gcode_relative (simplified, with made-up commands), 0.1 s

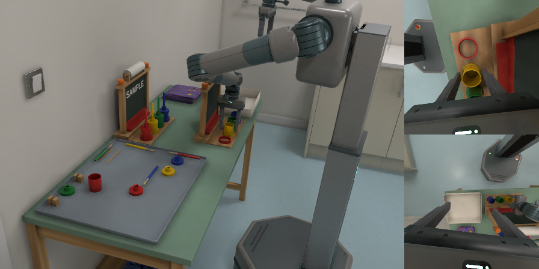R 423 -385 1189, 1 0 -100, 0 100 0, 128. L 444 -57 801, -1 1 -100, 98 18 -1, 66. Base. Camera -208 1606 1671, 38 -80 -46, -89 -46 6

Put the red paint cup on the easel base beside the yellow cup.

T2 G91 G1 X0.3 Y0.9 Z9.5
